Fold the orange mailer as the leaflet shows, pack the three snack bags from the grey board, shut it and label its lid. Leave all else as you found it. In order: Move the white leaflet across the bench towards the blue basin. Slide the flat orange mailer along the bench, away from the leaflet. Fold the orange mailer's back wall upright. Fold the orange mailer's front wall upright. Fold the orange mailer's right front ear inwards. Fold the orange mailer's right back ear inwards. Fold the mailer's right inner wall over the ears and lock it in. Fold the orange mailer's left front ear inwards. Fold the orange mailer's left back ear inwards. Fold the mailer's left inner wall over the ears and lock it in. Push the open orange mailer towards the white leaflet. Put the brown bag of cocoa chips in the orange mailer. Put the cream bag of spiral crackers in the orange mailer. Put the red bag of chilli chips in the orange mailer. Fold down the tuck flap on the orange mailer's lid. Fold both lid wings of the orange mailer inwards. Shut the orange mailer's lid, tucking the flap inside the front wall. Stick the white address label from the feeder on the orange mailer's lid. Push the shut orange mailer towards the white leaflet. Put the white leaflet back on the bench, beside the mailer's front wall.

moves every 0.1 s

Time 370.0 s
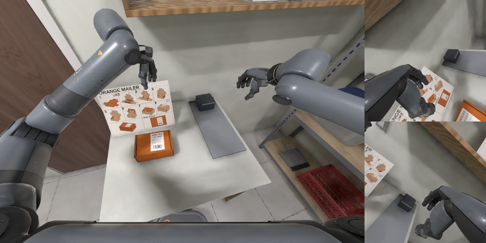C550 R567582360496598521483479596048t517514624i526579625m506579625r485579621e627551253 L467575366498600494476493403048t517485623i526421624m506421624r485421621e402571295 E500550

R500500501
hold
hold
hold
L485508509500492498500
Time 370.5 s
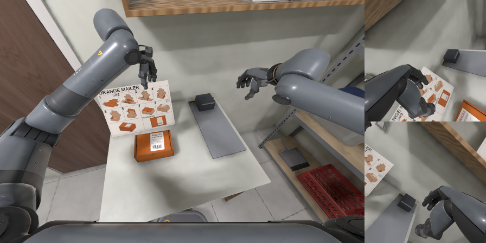C550 R567582360496598521483479596048t517514624i526579625m506579625r485579621e627551254 L466575367499600494477494403048t517486623i526421624m506421624r485421621e402571295 E500550

L469516518500484496500
L462519522500482495500
L462518522500482495500
L463519521499481495500
L465518522499482495500
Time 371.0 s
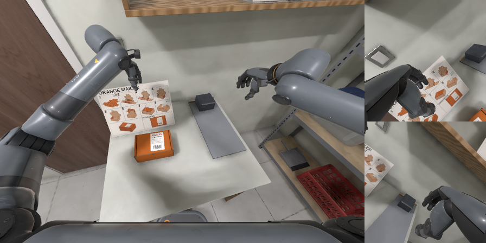C550 R567582360496598521483479596048t517514624i526579625m506579625r485579621e627551254 L447585379511599493511492401048t517486623i526421624m506421624r485421621e399575290 E500550

L468517526500484495500
L471517532499487496500
L476517539498492497500
L481515545497496497500
L484514549497498497500
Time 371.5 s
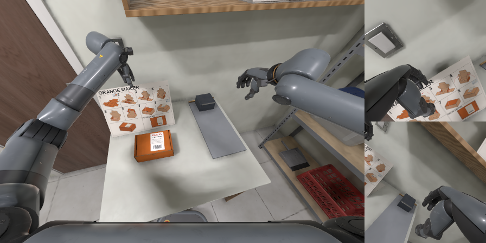C550 R567582360496598521483479596048t517514624i526579625m506579625r485579621e627551254 L434594399520598490526485405048t517486623i526421624m506421624r485421621e405574296 E500550

L486512547497500498500e533475529
L492507530499500499500e522480519
L497501511e507492506
Le499499501
hold
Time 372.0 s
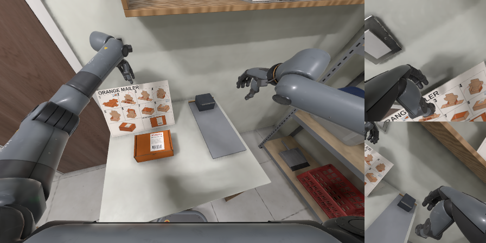C550 R567582360496598521483479596048t517514624i526579625m506579625r485579621e627551254 L431597409521597488526482405048t517486623i526421624m506421624r485421621e414566304 E500550

hold
hold
hold
hold
L500500500
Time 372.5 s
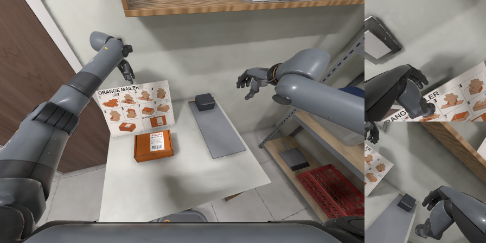C550 R567582360496598520483479596048t517514624i526579625m506579625r485579621e627551253 L431597409521597488526483405048t517486623i526421624m506421624r485421621e413567304 E500550

hold
hold
hold
L501509501499500500500
L501519502
L500524502498500500500
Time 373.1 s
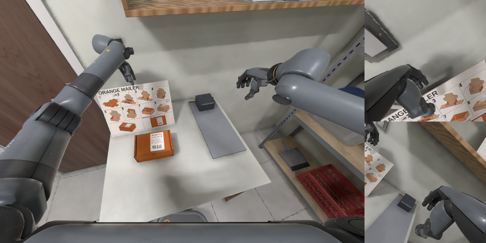C550 R567582360496598521483479596048t517514624i526579625m506579625r485579621e627551254 L432601410521597487526482405048t517486623i526421624m506421624r485421621e415568304 E500550

L499523502
L500523503499500499500
L500521502499500499500
L500512501
L501504500
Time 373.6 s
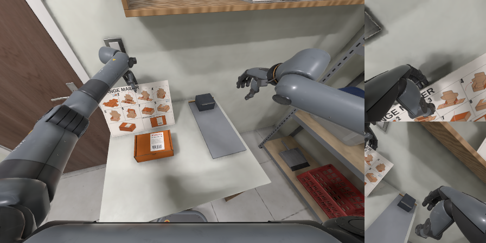C550 R567582360496598520483479596048t517514624i526579625m506579625r485579621e627551253 L432612411522596485526479406048t517486623i526421624m506421624r485421621e418570305 E500550

L500500500
hold
Lt500497500i500503500m500502500r500503500
Lt500495500i500505500m500504500r500505500
Lt500495500m500504500
Lt500496500i500504500m500504500r500505500
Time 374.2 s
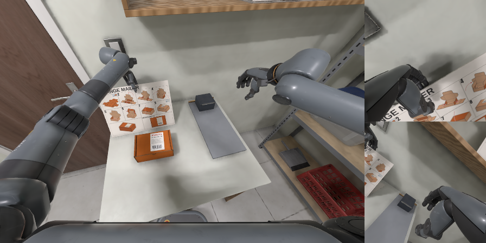C550 R567582360496598520483479596048t517514624i526579625m506579625r485579621e627551254 L432612411522596485526479406040t517482623i526425624m506424624r485425621e418570305 E500550

Lt500496500i500504500m500504500r500505500
Li500504500m500504500r500505500
Lt500496500i500504500m500504500r500505500
Lt500496500i500504500m500504500r500505500
Lt500496500i500504500m500504500r500505500
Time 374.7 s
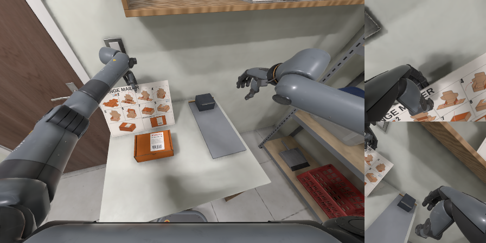C550 R567582360496598521483479596048t517514624i526579625m506579625r485579621e627551254 L432612411522596485526480406029t517476623i525431624m506431624r486433621e418570305 E500550

Lt500496500i500504500m500504500r500505500
Lt500496500i500504500m500504500r500505500
Lt500496500i500504500m500504500r500505500
Lt500496500i500504500m500504500r500505500
Lt500496500i500504500m500504500r500505500
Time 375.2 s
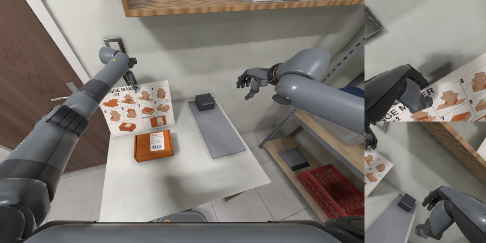C550 R567582360496598521483479596048t517514624i526579625m506579625r485579621e627551254 L432612411522596485526480406017t517471624i525438625m506437624r486441621e418570305 E500550

Lt500496500i500505500m500504500r500505500
Lt500496500i500505500m500504500r500505500
Lt500495500i500505500m500504500r500505500
Lt500495500i500505500m500504500
Lt500495500i500505500m500504500r500500499
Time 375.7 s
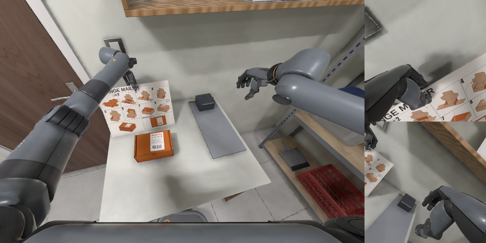C550 R567582360496598520483479596048t517514624i526579625m506579625r485579621e627551254 L432612411522596485526480406004t517464624i524445625m506443624r487447622e418570305 E500550

Lt499500500m500504500
Li500501499m500505500
Lt501487496i499508497m500502499r500502499
Lt503474489i499514494m500504497
Lt505466483i498519491m500507495r500503499
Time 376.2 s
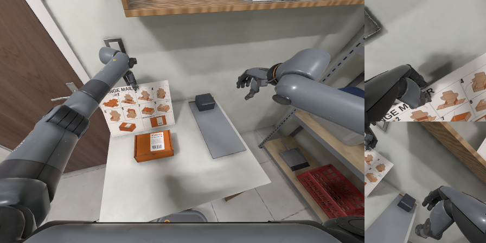C550 R567582360496598520483479596048t517514624i526579625m506579625r485579621e627551254 L432612411522596485526479406000t516462623i524447625m506447624r487446620e418570305 E500550

Lt505468484r500504498
Li498520491
Lt505470485
Li498520490m500508496
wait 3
L499499499
hold
hold
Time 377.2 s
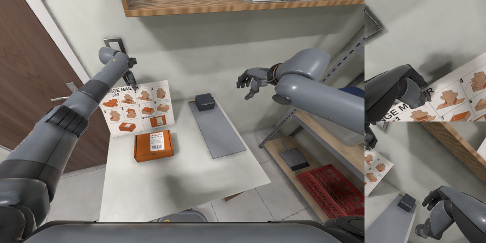C550 R567582360496598520483479596048t517514624i526579625m506579625r485579621e627551254 L432612411522596485526479406000t516461623i524447625m506447624r487446620e418570305 E500550

L500499500
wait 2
L502495493
L505491485
L505490481501500501500
L505491481
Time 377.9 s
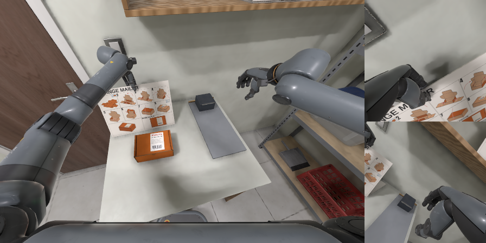C550 R567582360496598520483479596048t517514624i526579625m506579625r485579621e627551254 L433609405521597486526481405000t516461623i524448625m506447624r487446620e412573301 E500550

L505491482501500500500t506470485
L506491482
L505491483
L504489483500500500500
L502485485501500500500
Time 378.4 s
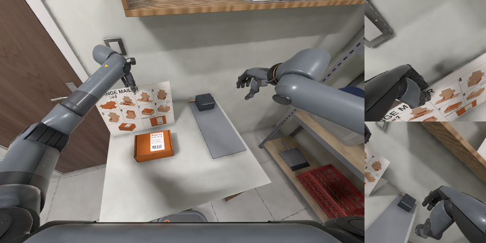C550 R567582360496598520483479596048t517514624i526579625m506579625r485579621e627551253 L435604396521597488526483405000t516461623i524448624m506447624r487447620e405577294 E500550

L499480488e490494495
L498476491e492490498
L496472493
L497471493
L496470493
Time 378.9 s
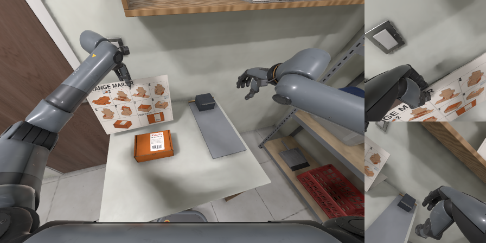C550 R567582360496598520483479596048t517514624i526579625m506579625r485579621e627551253 L434591391521597489526483405000t516461623i524448624m506447624r487447620e400573293 E500550

L497470493
L497470493
L498471492
L498472493
L499483496t507469485m500507496
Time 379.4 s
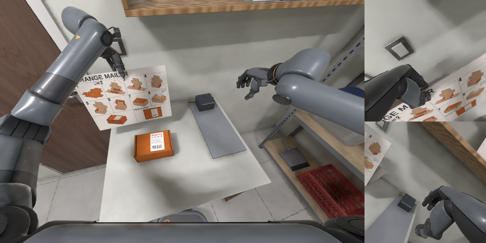C550 R567582360496598520483479596048t517514624i526579625m506579625r485579621e627551254 L432576388521597489526483405000t516461623i524448624m506447624r487447620e399567294 E500550

hold
L500499500
hold
hold
B494500499
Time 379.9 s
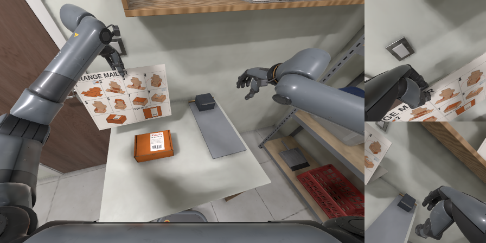C550 R567582360496598520483479596048t517514624i526579625m506579625r485579621e627551253 L432576388521597488526483405000t517461623i524448624m506447623r487447620e399567294 E500550

B483500498
B471500496
B461500496
B451500494
B444500493
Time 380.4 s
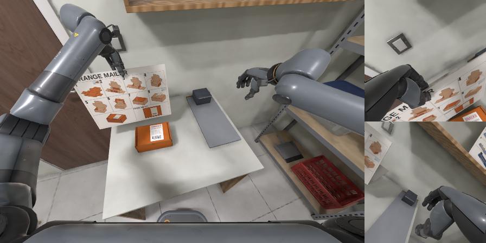C550 R567582360496598520483479596048t517514624i526579625m506579625r485579621e627551257 L432576388521597488526483405000t517461623i524448624m506447623r487447620e399567297 E500550

B438500491
B435500489
B434501488
B435501488
L500498499 B439500490
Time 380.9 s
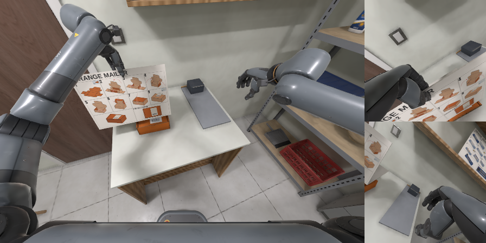C550 R567582360496598521483479596048t517514624i526579625m506579625r485579621e627551258 L432576388521597488526483405000t517461623i524448624m506447623r487447620e399567297 E500550

B445500492
B452500492
B462500493
B473500496
B485500497
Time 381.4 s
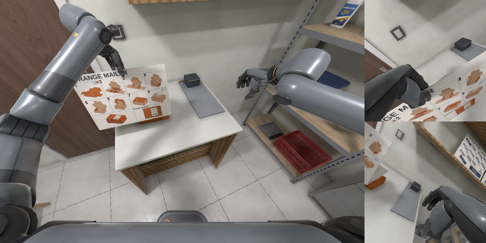C550 R567581361496598521483479596048t517514624i526579625m506579625r485579621e627551256 L432575388521597489526483405000t517461623i524448624m506447623r487447620e399567296 E500550

hold
hold
hold
hold
hold
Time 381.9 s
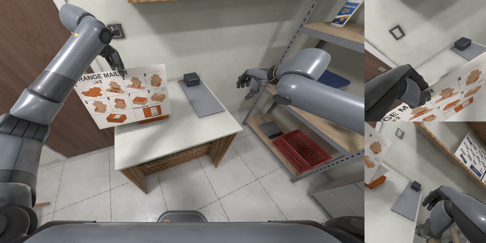C550 R567582360496598520483479596048t517514624i526579625m506579625r485579621e627551253 L432576388521597488526483405000t517461623i524448624m506447623r487447620e399567293 E500550

hold
hold
hold
hold
hold
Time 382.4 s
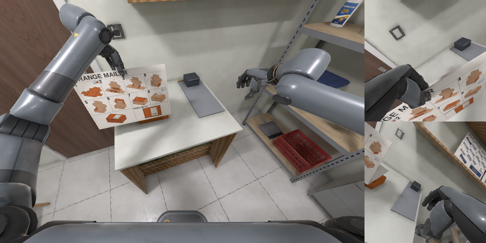C550 R567582360496598520483479596048t517514624i526579625m506579625r485579621e627551253 L432576388521597488526483405000t517461623i524448624m506447623r487447620e399567294 E500550

L513498490
L525499481500499500500
L531499478m500506497
L531500478500499500500
L531500479500498500500
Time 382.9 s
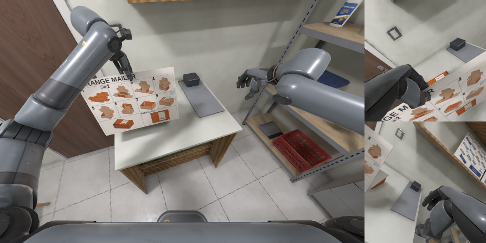C550 R567582360496598520483479596048t517514624i526579625m506579625r485579621e627551254 L445576378521597489528484405000t517461623i524448624m506447623r487447620e399570293 E500550

L530500479
L530499479499499500500
L530499479499499500500e504502503
L530500479e500495502
L528502479500499500500e495487500
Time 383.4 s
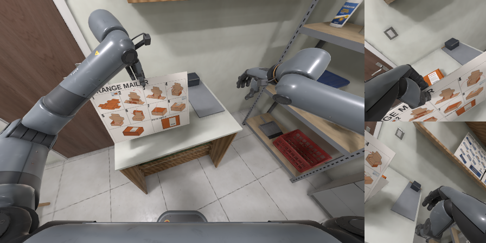C550 R567582360496598520483479596048t517514624i526579625m506579625r485579621e627551253 L461576367522597490530483406000t517461623i524448624m506447623r487447620e400572294 E500550

L526508479e494488499
L522514481e497498498
L517522484e500508497
L513527488e500513495
L507531493e498514493
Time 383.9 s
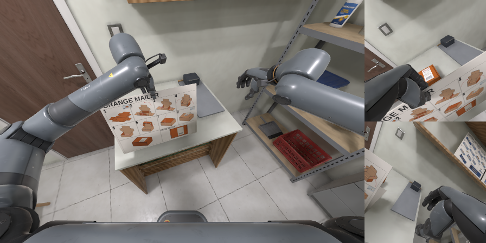C550 R567582360496598520483479596048t517514624i526579625m506579625r485579621e627551254 L471588358522597490531483406000t517461623i524448624m506447623r487447620e399572292 E500550

L503533496
L500531498
L499527499
L500521499
L500516499
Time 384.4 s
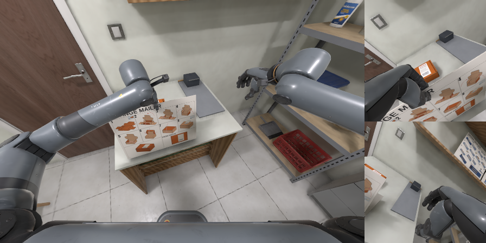C550 R567582360496598520483479596048t517514624i526579625m506579625r485579621e627551253 L472602358522597489531483406000t517461623i524448624m506447623r487447620e398578288 E500550

L500512499
L499510500
L498507505499500500500
L496506510
L496506513498500499500
